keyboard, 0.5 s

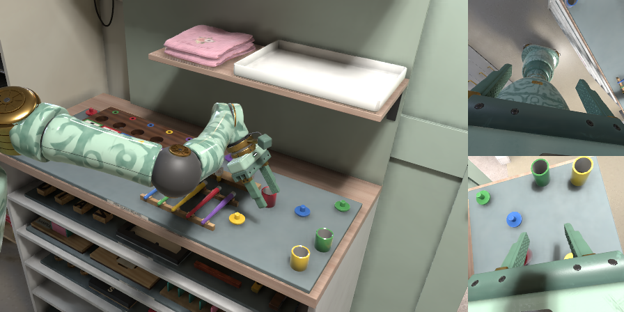R 112 657 903, 51 81 -30, -50 0 -86, 61. L -658 396 1010, 0 100 0, 99 0 13, 110. Base. Camera 1609, 2 52 85, 100 -5 0

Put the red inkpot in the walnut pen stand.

R> d3 w31 k3 q7 l5
